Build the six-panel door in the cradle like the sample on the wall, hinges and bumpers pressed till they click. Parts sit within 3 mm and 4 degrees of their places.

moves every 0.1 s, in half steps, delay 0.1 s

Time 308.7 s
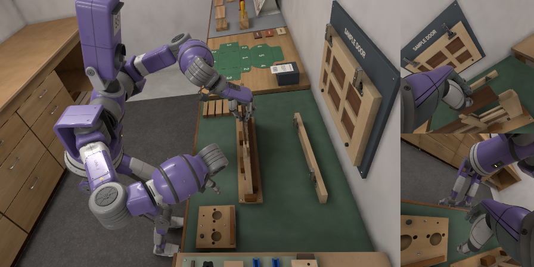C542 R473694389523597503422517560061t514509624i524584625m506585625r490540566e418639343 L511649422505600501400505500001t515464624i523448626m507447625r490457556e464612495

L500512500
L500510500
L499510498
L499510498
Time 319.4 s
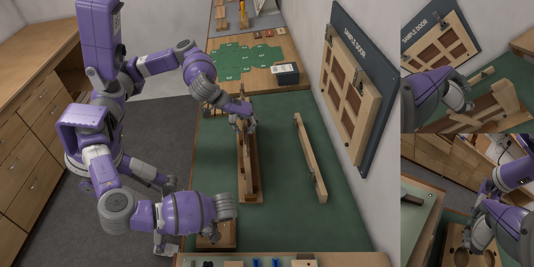C542 R461717360501600500409501541003t517534606i519558608m506545562r490543556e418646343 L510663422505600500400505501022t515472624i524435625m507435625r490460566e466620497

R506454540503506482500
R510454573505508469500
R513462597507510462500
R519474611507510462500
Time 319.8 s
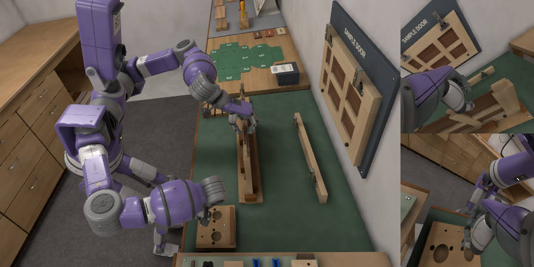C542 R463708371517598501412515545003t517534606i519558608m506545562r490543556e413643341 L510663422505600500400505501022t515472624i524435625m507435625r490460566e466620497

R521484616508508464500e495492497
R521492616511508464500
R523496618512508465500
R522500621511508467500
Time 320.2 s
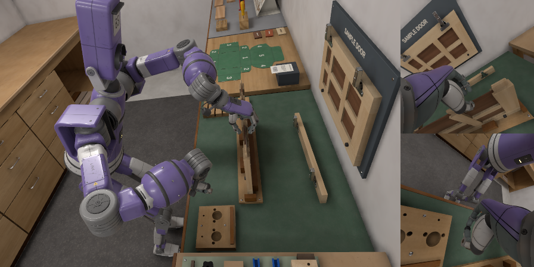C542 R469705400546589506423537553003t517534606i519558608m506545562r490543556e413642341 L510663422505600500400505501022t515472624i524435625m507435625r490460566e466620497

R525502624511510467500
R526504622511510467500e553518528
R527508620511508467500e560522536
R528510621512508465500e566530546
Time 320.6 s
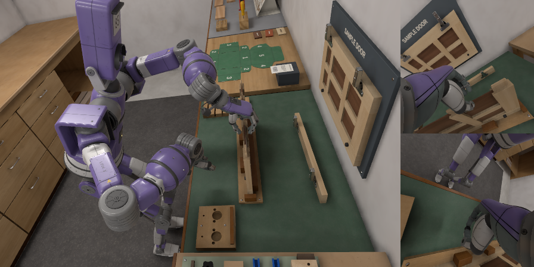C542 R475705422564576507436548560003t517534606i519558608m506545562r490543556e421645345 L510663422505600500400505501022t515472624i524435625m507435625r490460566e466620497

R529512620511508467500e568546557 L500500500498502501500
R532514620511510467500e569558570 L500500500
R535516620512510465500 L500500500500500500500
R537518616512510465500
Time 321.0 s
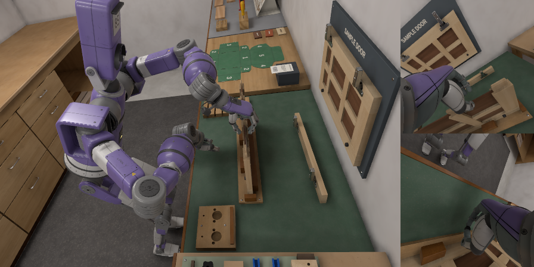C542 R483707451583555507456557569003t517534606i519558608m506545562r490543556e439658362 L510663422504600500400504501022t515472624i524435625m507435625r490460566e467620497

R538520618512512465500
R541524615512514465500
R547526615513514463500
R551530612511516461500
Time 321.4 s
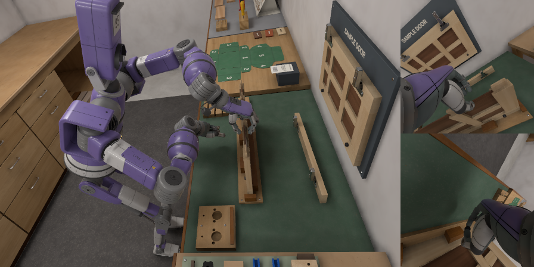C542 R493710476595532502478559578003t517534606i519558608m506545562r490543556e445675384 L510663422504600500400504501022t515472624i524435625m507435625r490460566e467620497

R554532599511516464500
R554532581511514470500
R547530549506510479500e492526565
R535526520502504490500
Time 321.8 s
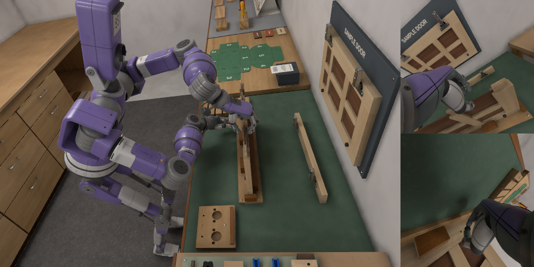C542 R504716492599512493499556583003t517534606i519558608m506545562r490543556e444686405 L510663422504600500400504501022t515472624i524435625m507435625r490460566e467620497

R520514504
hold
hold
hold
hold
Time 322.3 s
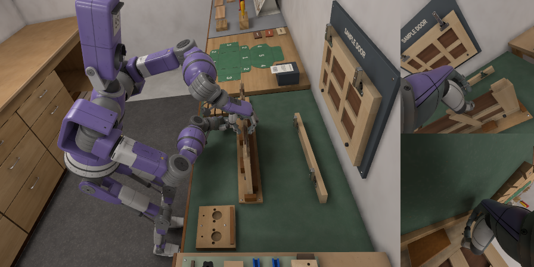C542 R507717493599511493500556583003t517534606i519558608m506545562r490543556e444686406 L510663422504600500400504501022t515472624i524435625m507435625r490460566e467620497

R503500500
R507500499
R510498499502500499500
R511498501
R511500501
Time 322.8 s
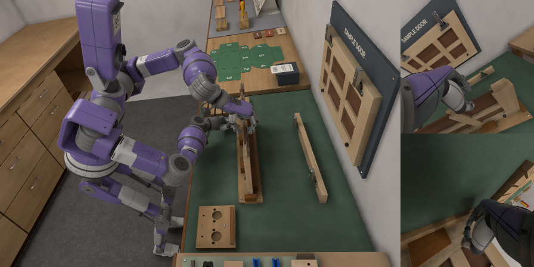C542 R508717493599510493500555583003t517534606i519558608m506545562r490543556e444686406 L510663422504600500400504501022t515472624i524435625m507435625r490460566e467620497

R513500500
R510500499
R507498499
R507500499
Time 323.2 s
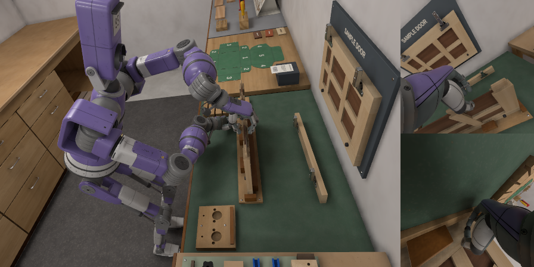C542 R511717493599510493500555583003t517534606i519558608m506545562r490543556e445685407 L510663422504600500400504501022t515472624i524435625m507435625r490460566e467620497

R507500499
R506500500
hold
R503500500
